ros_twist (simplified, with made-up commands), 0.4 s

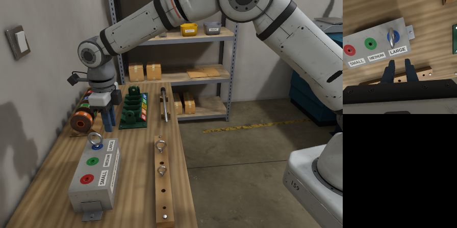R 634 -315 155, 1 0 -100, -37 -93 0, 22. Base. Camera 588 312 535, -20 -84 -50, -97 25 -4

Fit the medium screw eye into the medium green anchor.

twist: {linear: {x: -0.221, y: 0.024, z: -0.037}, angular: {x: 0.00, y: -0.02, z: 0.25}}
gripper: {position: 0.022}
cmd_vel: {linear: {x: 0.000, y: 0.000}, angular: {z: 0.000}}
